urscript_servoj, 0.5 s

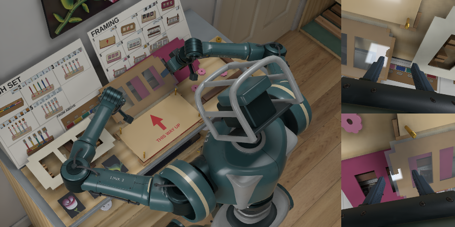R joints 64 45 -65 105 -123 80 -127, 540 -180 73, 42 11 -90, -5 99 10, 61. L joints 86 39 -91 100 -111 73 -117, 539 134 80, 36 -9 -93, 4 100 -8, 61. Torso joints 384. Base. Camera -326 666 1588, 39 -39 -83, -67 -74 3
servoj([1.1149, 0.7774, -1.1348, 1.8241, -2.1468, 1.3953, -2.2147]) # right
rq_move(113) # right
servoj([1.4927, 0.6731, -1.5812, 1.7483, -1.9364, 1.2725, -2.0399]) # left
rq_move(113) # left
set_torso([0.384])
set_base([0.000, 0.000, 0.0000])

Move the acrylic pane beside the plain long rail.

servoj([1.1108, 0.7576, -1.1422, 1.8010, -2.1748, 1.3673, -2.2165]) # right
servoj([1.4721, 0.5598, -1.5909, 1.7458, -2.0801, 1.2323, -1.9021]) # left
set_base([0.000, 0.000, -0.0001])
